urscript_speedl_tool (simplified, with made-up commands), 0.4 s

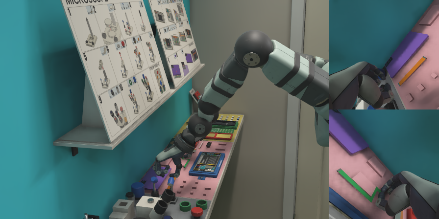R 40 588 1335, 0 100 0, -93 0 38, 0, tips 14 31 91, 16 45 92, 6 37 62, -8 34 55. L -19 542 1083, -7 99 -11, 98 4 -21, 6, tips 15 -26 91, 15 -53 91, 5 -36 62, -8 -34 55. Base. Camera 591, -1 28 96, 100 5 0

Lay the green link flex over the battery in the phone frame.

right: speedl(in_tool([-0.001, -0.004, -0.016, 0.00, 0.00, 0.00]), a=5)
right: rq_move(255)
right: set_thumb([0.000, 0.009, -0.002])
right: set_index([0.000, -0.005, -0.005])
right: set_middle([0.000, 0.000, -0.011])
right: set_ring([0.000, 0.000, -0.010])
left: speedl(in_tool([0.000, 0.000, 0.000, 0.00, 0.00, 0.00]), a=5)
left: rq_move(236)
left: set_thumb([0.000, 0.000, 0.000])
left: set_index([0.000, 0.000, 0.000])
left: set_middle([0.000, 0.000, 0.000])
left: set_ring([0.000, 0.000, 0.000])
set_base([0.000, 0.000, 0.000])
